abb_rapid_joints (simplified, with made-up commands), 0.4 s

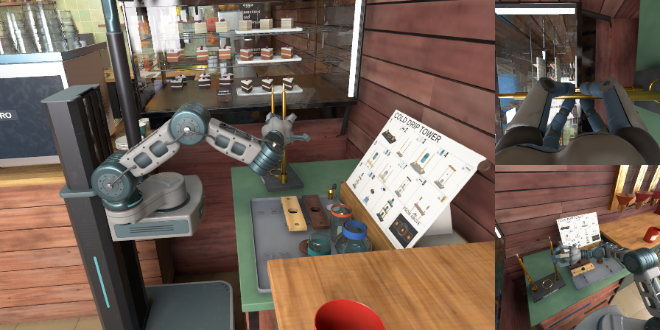R joints 123 -118 49 79 -79 -8 -172, 478 145 258, 32 95 0, -67 22 -71, 18, tips 0 -18 157, 18 0 157, 0 19 157, -19 0 157. Torso joints 471. Camera 300 -1021 625, 3 91 -41, 100 -6 -4
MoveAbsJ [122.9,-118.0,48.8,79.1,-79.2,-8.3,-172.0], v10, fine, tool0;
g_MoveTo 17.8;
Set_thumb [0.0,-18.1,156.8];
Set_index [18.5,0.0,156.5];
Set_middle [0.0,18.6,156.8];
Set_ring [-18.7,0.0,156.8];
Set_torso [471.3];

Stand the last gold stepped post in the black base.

MoveAbsJ [122.7,-118.2,49.0,79.3,-78.9,-8.6,-172.2], v10, fine, tool0;
g_MoveTo 2.7;
Set_thumb [0.0,-7.5,151.7];
Set_index [4.1,0.0,148.5];
Set_middle [-2.0,2.7,148.8];
Set_ring [-3.0,0.0,148.6];
